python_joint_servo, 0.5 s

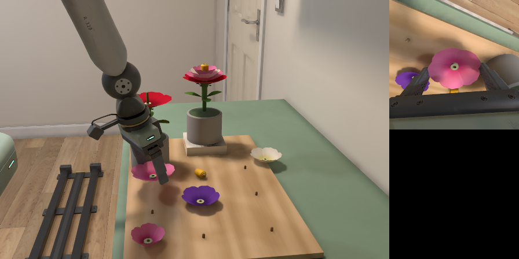R joints 3 27 11 133 -1 6 -19, 456 74 847, 23 12 -97, -45 89 0, 92. Torso joints 513. Base. Camera 455 -760 1275, 11 92 -37, 99 -12 0
arm.servo_j([0.046, 0.474, 0.198, 2.314, -0.009, 0.113, -0.338])
arm.gripper.move(0.092)
torso.move(0.513)
base.move(0.000, 0.000, 0.000)

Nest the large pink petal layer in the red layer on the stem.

arm.servo_j([0.077, 0.370, 0.221, 2.309, 0.012, 0.218, -0.329])
